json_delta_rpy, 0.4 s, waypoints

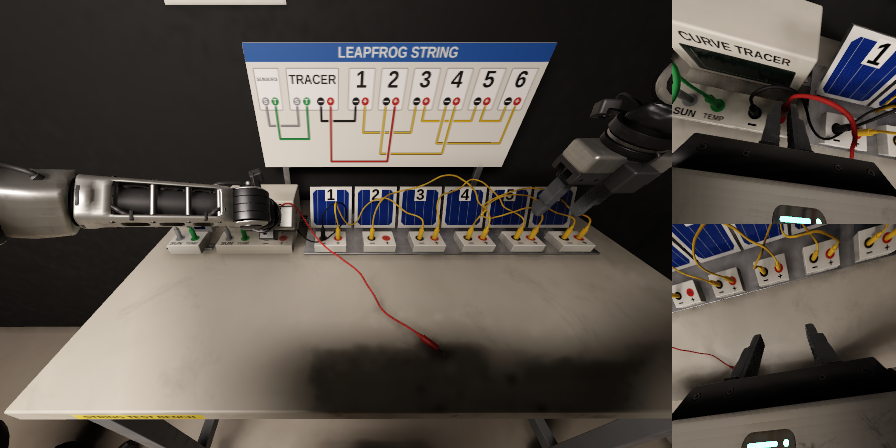R 468 -389 217, 26 0 -97, 0 -100 0, 59. L 598 142 81, 71 0 -71, 0 -100 0, 11. Base. Head 0 37. Camera 127 0 438, 80 0 -60, 0 -100 0

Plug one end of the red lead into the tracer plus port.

{"right": {"position": {"x": 0.0, "y": 0.0, "z": -0.1}}, "left": {"position": {"x": 0.1, "y": 0.4, "z": -2.3}, "rotation": {"roll": 0.1, "pitch": 0.1, "yaw": -0.1}, "grip": 0.00}, "base": {"forward": 0.0, "left": 0.1, "turn_left": 0.0}}
